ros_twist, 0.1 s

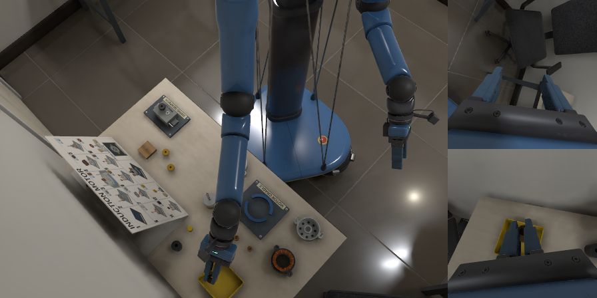R 673 -441 912, 61 -39 -68, -54 -84 0, 13. L 447 190 929, 71 -5 -71, 56 -56 61, 70. Base. Camera 799 -317 2146, -38 -1 -92, 18 98 -9

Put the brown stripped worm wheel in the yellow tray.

right_twist: {linear: {x: 0.001, y: 0.003, z: -0.106}, angular: {x: 0.00, y: 0.00, z: 0.00}}
right_gripper: {position: 0.000}
left_twist: {linear: {x: 0.000, y: 0.000, z: 0.000}, angular: {x: 0.00, y: 0.00, z: 0.00}}
left_gripper: {position: 0.070}
cmd_vel: {linear: {x: 0.000, y: 0.000}, angular: {z: 0.00}}
